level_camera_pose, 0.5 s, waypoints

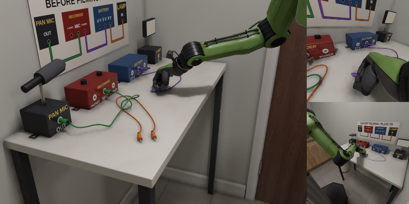R 1 414 1027, -45 88 -15, -33 -1 95, 0, tips 18 35 106, 19 55 106, 7 43 75, -10 40 66. Base. Camera 419, -1 41 91, 100 2 0
R500603507455588485467499595000t500500500i500500500m500500500r500500500 B500500500

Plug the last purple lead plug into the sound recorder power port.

R499605510454588485468500595000t500499500i500500501m500500497r500501496
